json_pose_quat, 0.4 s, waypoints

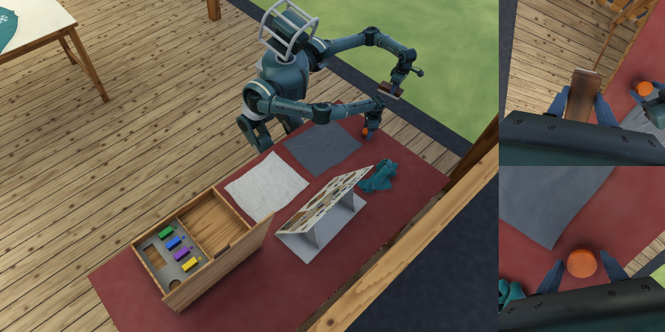R 481 137 38, 0 1 -100, -67 75 0, 67. L 472 356 170, 1 0 -100, 4 -100 0, 45. Base. Camera 875 -1127 1485, -40 40 -82, 74 67 -3
{"right": {"position": [0.481, 0.137, 0.038], "rotation": [0.002, -0.356, 0.934, 0.003], "gripper": 0.067}, "left": {"position": [0.472, 0.356, 0.170], "rotation": [0.001, 1.000, 0.021, 0.005], "gripper": 0.045}, "base": [0.000, 0.000, 0.000]}

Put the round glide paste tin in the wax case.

{"right": {"position": [0.481, 0.137, 0.039], "rotation": [0.004, -0.357, 0.934, 0.004], "gripper": 0.059}, "left": {"position": [0.472, 0.356, 0.171], "gripper": 0.040}}
